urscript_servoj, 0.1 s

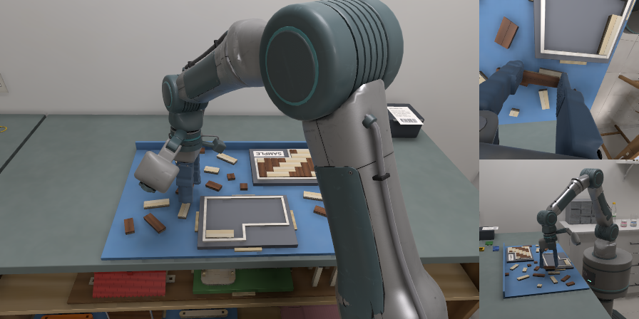R joints -17 26 99 8 63 -52, 515 178 59, -15 8 -98, -89 42 17, 59. Torso joints 29. Base. Camera -37 245 597, 75 -26 -61, -30 -95 4
servoj([-0.2934, 0.4465, 1.7216, 0.1393, 1.0975, -0.9103])
rq_move(87)
set_torso([0.029])
set_base([0.000, 0.000, 0.0000])

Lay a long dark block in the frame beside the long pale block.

servoj([-0.2860, 0.3444, 1.8876, 0.1160, 1.0519, -1.0151])
rq_move(92)
set_base([0.000, 0.000, -0.0001])
